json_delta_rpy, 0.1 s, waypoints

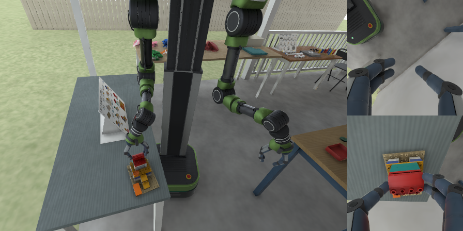R 364 -252 119, 16 9 -98, -41 91 2, 57, tips 0 -35 145, 12 39 147, -12 39 147. L 459 402 221, 0 0 -100, 57 82 0, 38, tips 0 28 146, 12 -27 146, -12 -27 147. Base. Camera 916 -137 879, -76 8 -65, 4 100 8

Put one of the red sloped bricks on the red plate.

{"right": {"position": {"x": 0.7, "y": 0.0, "z": -3.6}, "grip": 0.34, "thumb": {"thumb_x": 0.0, "thumb_y": 24.6, "thumb_z": -6.8}, "index": {"index_x": 0.0, "index_y": -22.0, "index_z": -4.0}, "middle": {"middle_x": 0.0, "middle_y": -22.9, "middle_z": -4.0}}, "left": {"position": {"x": -0.5, "y": 0.2, "z": 0.2}, "rotation": {"roll": 0.0, "pitch": 0.1, "yaw": -0.3}, "grip": 0.29, "thumb": {"thumb_x": 0.0, "thumb_y": -1.3, "thumb_z": -0.8}, "index": {"index_x": 0.0, "index_y": 0.6, "index_z": -0.1}, "middle": {"middle_x": 0.0, "middle_y": 0.5, "middle_z": -0.5}}, "base": {"forward": -0.4, "left": 0.2, "turn_left": 0.0}}
